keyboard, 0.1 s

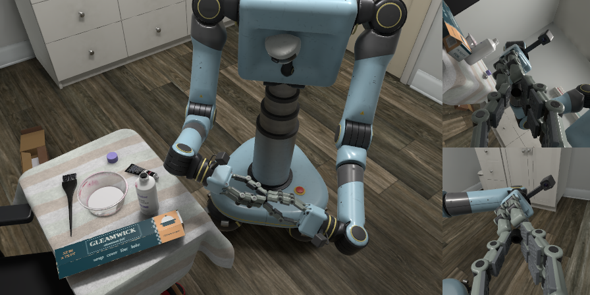R 110 792 609, 91 27 -30, -34 10 -94, 13. L 127 795 601, -91 -28 30, 39 -81 43, 13. Camera 1553, 1 71 70, 100 -1 0

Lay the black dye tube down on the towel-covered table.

R> x5 L> a1 z10
